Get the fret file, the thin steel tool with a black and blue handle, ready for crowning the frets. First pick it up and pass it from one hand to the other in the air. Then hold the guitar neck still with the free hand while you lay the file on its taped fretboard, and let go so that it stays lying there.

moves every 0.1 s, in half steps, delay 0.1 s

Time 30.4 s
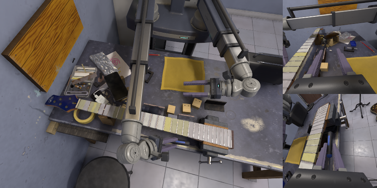C561 R533676287575561527485554417018e489636296 L543656341406529516517500599045e600636356

R498444501e498452501 L501444502e501452497
R499442503e498452501 L501444502e501452497
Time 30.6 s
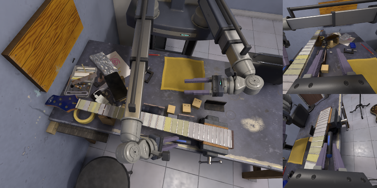C561 R533671287575561527485555417018e489631296 L543651341406529516517500599045e600631356

R499446503e501452502 L499446503e499452498
R501454502e504452503 L498456501e497452499
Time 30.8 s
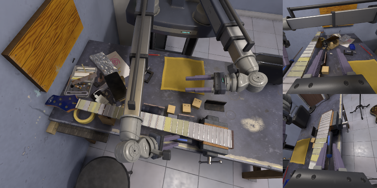C561 R533665287575561527485554417018e489626296 L543645341406529516517500599045e600626356

R500470500e505466502 L498470501e497466499
hold
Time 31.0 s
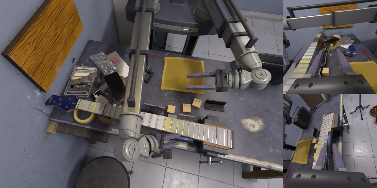C561 R533662287574562526484554417018e489622296 L543642341406531516517500599045e599622356

L501498502
hold
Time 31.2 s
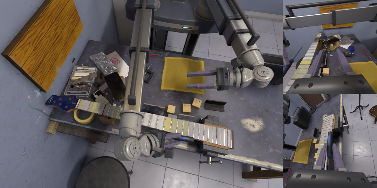C561 R533661287573562526484554417018e489622296 L543641341406531516517500599045e600622356

hold
hold
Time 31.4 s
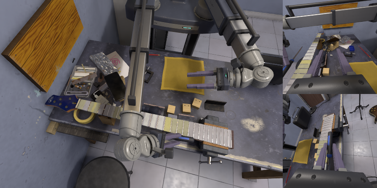C561 R533661287574562526484554417018e489622296 L543642341406531516517500599045e600622356

R504496522500502500500 L508500489500502500500
R511496548500504500500 L520502477499504498500
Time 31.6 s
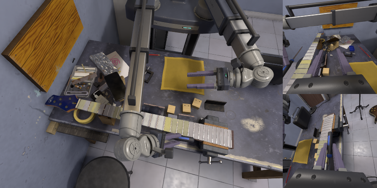C561 R533661290574562526484554417018e489622297 L544642340407531517518500598045e600622355

R519496577500506500500 L532508465497506495500
R524498597 L539514460498506492500
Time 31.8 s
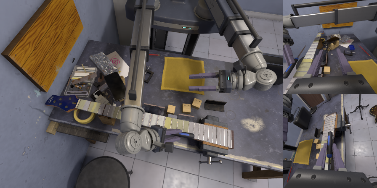C561 R535661298574562524482554418018e491622305 L548643336407533519520501598045e602622351

R524500608498504501500 L539524460497506488500
R525504610497504504500 L534532469497504484500
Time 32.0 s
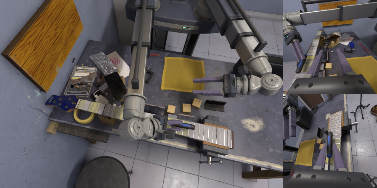C561 R537661305574563524481553418018e493622316 L551645333409536520521501598045e605622345

R525508610495504504500 L525542477494504478500
R523508606494504505500 L516552486492502473500
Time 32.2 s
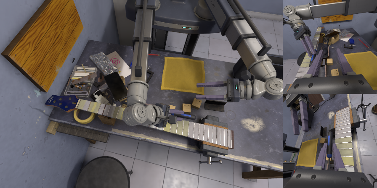C561 R540662316574564521479552417018e495622328 L554649330412542520523501597045e606622342

R519506593495504504500 L501564493491502467500
R514504573 L488566499491500462500
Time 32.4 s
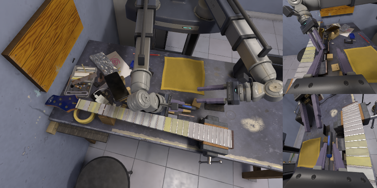C561 R542663326573565519477550416018e498622339 L554655329417552519523501597045e603622342

R508500540 L479558503493500466500
R503498516500500500500 L478544506494500474500
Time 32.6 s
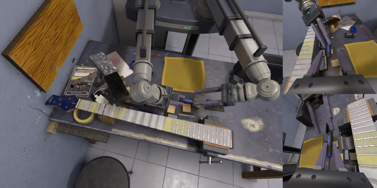C561 R543663331573566519476550416018e499622345 L552661329424562518523501597045e598622343

L482530504496500482500
L486520504496498486500
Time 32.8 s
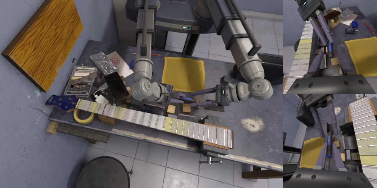C561 R543663331573566518476550416018e499622345 L550664330428567517524500597045e594622344

L493510503
R500498500 L496502502
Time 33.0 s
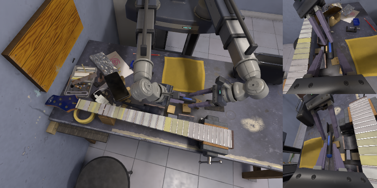C561 R543663331573566518476550417018e499622345 L550666330430570516523501597045e593622345

L498498501
hold
hold
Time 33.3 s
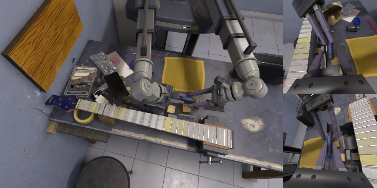C561 R543663331573566518476550417018e499622345 L549666330430570516523501597045e592622345

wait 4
L499498503500500500460
L499498503500500500460
L500498500500500500460
L500498500
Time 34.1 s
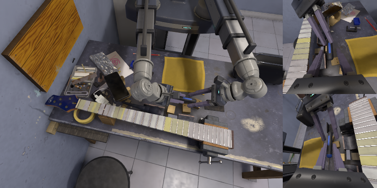C561 R543663331573566518476550416018e499622345 L549666330430570516523501597044e592622345

hold
L499498503500500500465
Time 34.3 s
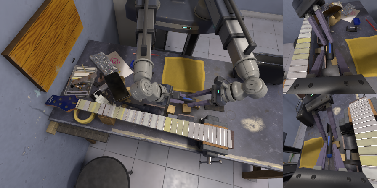C561 R543663331573566518476550416018e499622345 L549666330430570516523501597022e593622345

hold
hold
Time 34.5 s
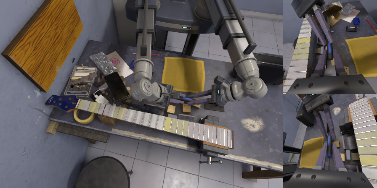C561 R543663331573566518476550416018e499622345 L549666330430570516523501597020e593622345

hold
L500498500
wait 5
R499498503500500500522
hold
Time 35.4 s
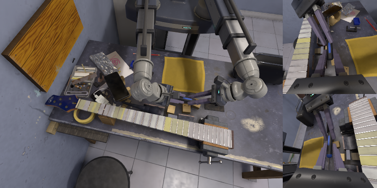C561 R543663331573566518476550417018e499622345 L549666330430570516523501597020e593622345

hold
hold
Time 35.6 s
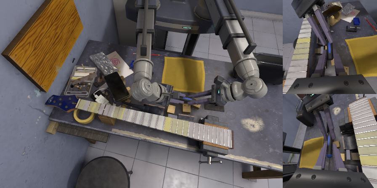C561 R543663331573566518476550417031e499622345 L549666330430570516523501597020e592622345

hold
hold
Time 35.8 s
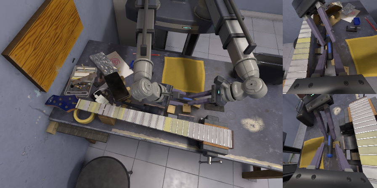C561 R543663331573566518476550417040e499622345 L549666330430570516523501597020e592622345

R498498501498500501540
R486500502493502499500 L500496500
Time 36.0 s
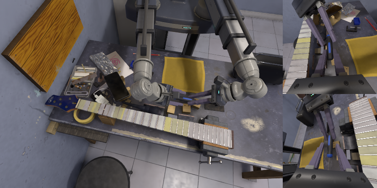C561 R543663331573566518476550417044e499622345 L549666330430570516523501597020e592622345

R469498506485504496500 L499496498501502502500
R446496508473504495500 L497494495
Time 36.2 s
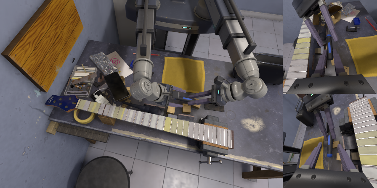C561 R540664331574566514475546415067e496622347 L549666330430569516523501597020e593622345

R428494507466504494500 L497492488500502504500
R413492503462504494500 L495490480500500504500
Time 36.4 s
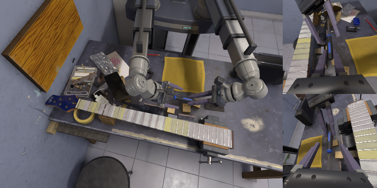C561 R535663332575566509475539411080e490622353 L549665329430569517524500597020e593622343

R405490500463504495500 L494490474503500505500
R399488492465502496500 L491490467503500505500
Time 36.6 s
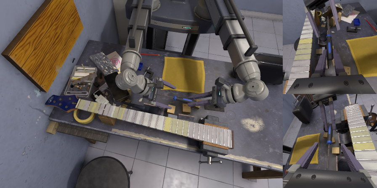C561 R524662332577564497475525407080e482622359 L549664326428568517524501597020e593622341

R394488486468500497500 L489490459
R394490477472498498500 L489492452500500504500
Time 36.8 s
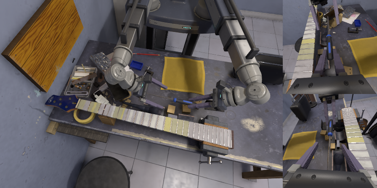C561 R516662331577563491475517405080e473622361 L548664323427567518524500597020e593622336

R395492470476500500500 L487496444
R397498460482500504500 L484500437500500500500
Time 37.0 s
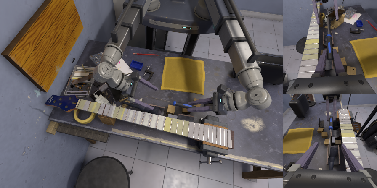C561 R506661329577562486475509403080e464622361 L547663319427566518524500597020e592622331

R403502453487500506500 L481504432500500496500
R422506451494498505500 L483508435499500494500
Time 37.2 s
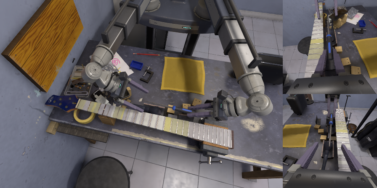C561 R496661324577562482475502403080e456622358 L545664312427566518524500597020e590622324

R441506455498500505500 L484508443497500495500
R465506463500500504500 L489506457498500496500
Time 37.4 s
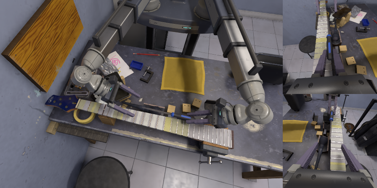C561 R488661319576563481476500403080e451622353 L543665306429568518524500597020e588622318

R481504474 L493502470498500496500
R493500486 L497500484
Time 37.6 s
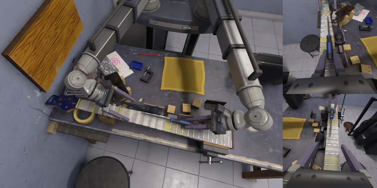C561 R485662316575564481476500403080e449622350 L542665301430569518524500597020e587622315

hold
hold
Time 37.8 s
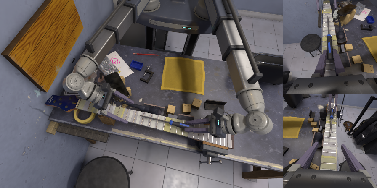C561 R485662314575564481476500403080e448622349 L542666300430569517524500597020e586622314

hold
hold
hold
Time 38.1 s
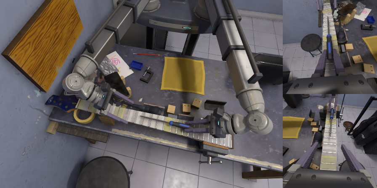C561 R485662315575564481475500403080e448622349 L542666300430569517524500597020e586622314

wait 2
R506514499502500510500
R512530497505498520500
R514542496506498528500
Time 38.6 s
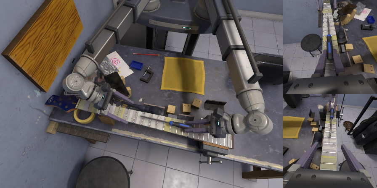C561 R485664314572567482476500403080e452622348 L542666300430570517524500597020e586622314

R510544498507498530500
R506538499506500528500
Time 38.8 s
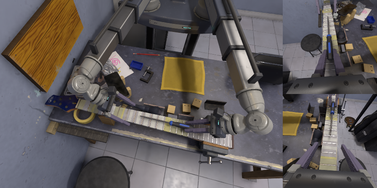C561 R487668314566574484476500403080e456622347 L542666300430569517524500597020e586622314

R504528500506500522500
R503518501503500516500
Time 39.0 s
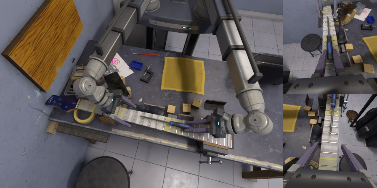C561 R487672314559580486476500403080e460622346 L542666300430569517524500597020e586622314

R503512501502500510500
R501506502501500506500
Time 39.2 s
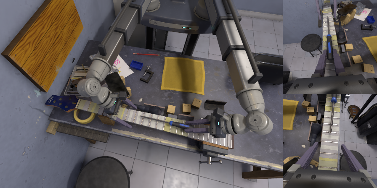C561 R487674314555583487477500403080e462622346 L542666300430569517524500597020e586622314

hold
R501498502
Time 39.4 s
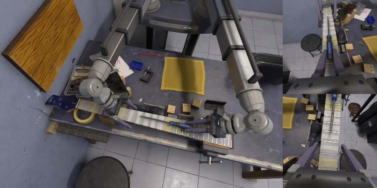C561 R488675314553584487477500403080e462622346 L542666300430569517524500597020e586622314

R501498502500500500460
R501498502500500500460
R500498500500500500460
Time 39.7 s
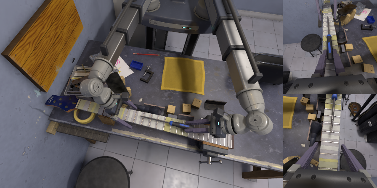C561 R488675314553584487477500403080e463622346 L542666300430569517524500597020e586622314

hold
R501496502500500500460
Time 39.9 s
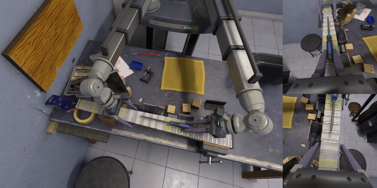C561 R488675314553584487477500403060e463622346 L542666300430569517524500597020e586622314

R501496502500500500460
R499496498500500500460
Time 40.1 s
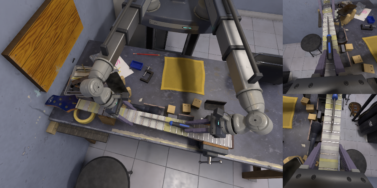C561 R488675314553584487477500403056e463622346 L542666300430569517524500597020e586622314

R499496498500500500490
R499496498500500500490
R499496498500500500490
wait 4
L501498502
L501500506499498498500
L501502506
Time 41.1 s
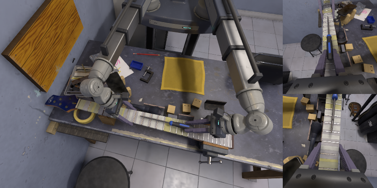C561 R488675314553584487477500403056e463622346 L542666300430570517524500597020e586622315

L500504504500498496500
L501506502500498496500
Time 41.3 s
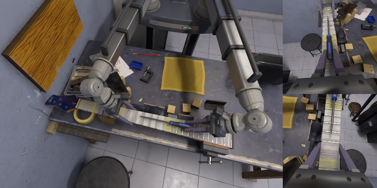C561 R488675314553584487477500403056e463622346 L542666301431571516523500597020e586622316

L501506502499500494500
L501506502
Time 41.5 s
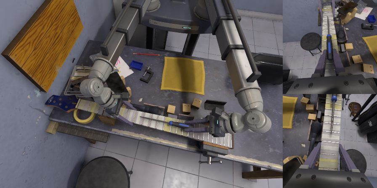C561 R488675314553584487477500403056e463622346 L542667301433572516523500597020e585622316

L500504500498500496500
L501502502
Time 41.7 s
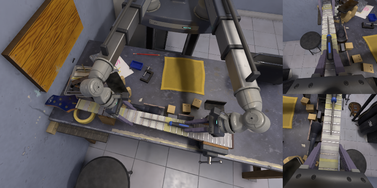C561 R488675314553584487477500403056e463622346 L542668301434573516523500597020e585622316

L501502502499500498500
L501502502498500496500
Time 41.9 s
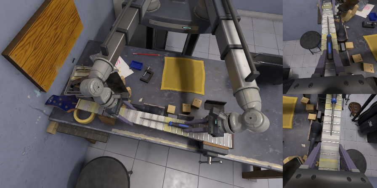C561 R488675314553584487477500403056e463622346 L542668301434573516523500597020e584622316

L500504500
R501498502 L501498502500500500500
hold
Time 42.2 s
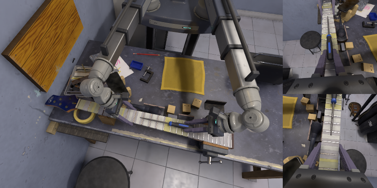C561 R488675314553584487477500403056e463622346 L542668301434574516523500597020e584622316

hold
hold
hold
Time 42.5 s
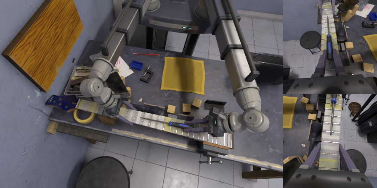C561 R488675314553584487477500403056e463622346 L542668301434574516523500597020e584622316

hold
hold
hold
hold
hold
L500500500499500498524
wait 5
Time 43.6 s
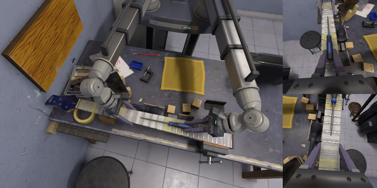C561 R488675314553584487477500403056e463622346 L542668301434574516523500597020e584622316

hold
hold
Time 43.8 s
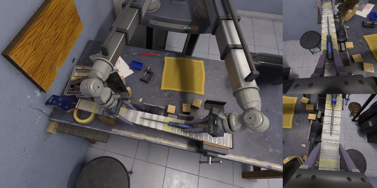C561 R488675314553584487477500403056e463622346 L542668301434574515523500597035e584622316

L499498503
hold
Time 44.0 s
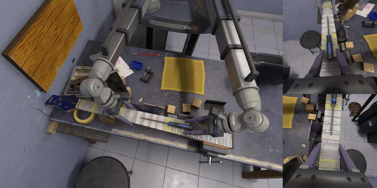C561 R488675314553584487477500403056e463622346 L542669301435574515523500597044e584622316

L501496502501500502505
L504486500502500508500
